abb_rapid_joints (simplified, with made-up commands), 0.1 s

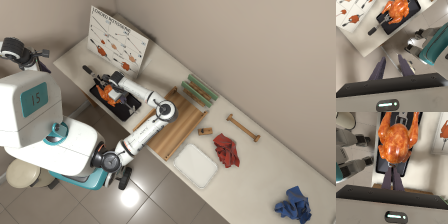R joints 111 33 -108 112 -76 77 5, 400 -113 129, 0 0 -100, 94 -34 0, 7. L joints 129 52 -82 119 -53 108 25, 311 206 348, 9 0 -100, -76 -64 -7, 46. Torso joints 395. Base. Camera 14 -418 1286, 33 3 -94, 32 -94 9
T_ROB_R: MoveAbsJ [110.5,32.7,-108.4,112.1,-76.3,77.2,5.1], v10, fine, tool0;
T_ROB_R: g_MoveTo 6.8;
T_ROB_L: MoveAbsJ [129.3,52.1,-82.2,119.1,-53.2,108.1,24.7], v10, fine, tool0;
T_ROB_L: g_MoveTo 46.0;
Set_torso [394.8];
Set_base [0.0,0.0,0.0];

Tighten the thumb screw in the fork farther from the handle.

T_ROB_R: MoveAbsJ [110.4,33.4,-108.4,112.8,-76.7,76.7,5.3], v30, fine, tool0;
T_ROB_R: g_MoveTo 0.0;
T_ROB_L: MoveAbsJ [129.3,52.0,-82.2,119.0,-53.1,108.1,24.7], v10, fine, tool0;
Set_base [0.0,0.1,0.0];
